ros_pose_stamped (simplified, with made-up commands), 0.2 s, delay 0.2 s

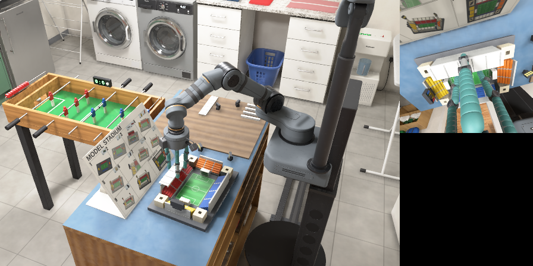R 479 309 99, 1 1 -100, 46 -89 0, 60. Base. Camera -68 1370 1173, 31 -74 -60, -92 -39 1
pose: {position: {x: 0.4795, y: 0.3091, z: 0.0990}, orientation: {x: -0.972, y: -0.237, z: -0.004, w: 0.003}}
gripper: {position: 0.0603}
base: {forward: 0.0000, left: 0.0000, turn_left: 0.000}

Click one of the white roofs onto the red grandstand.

pose: {position: {x: 0.4795, y: 0.3076, z: 0.0900}, orientation: {x: -0.972, y: -0.236, z: 0.000, w: 0.007}}
gripper: {position: 0.0509}
base: {forward: 0.0000, left: -0.0002, turn_left: 0.000}
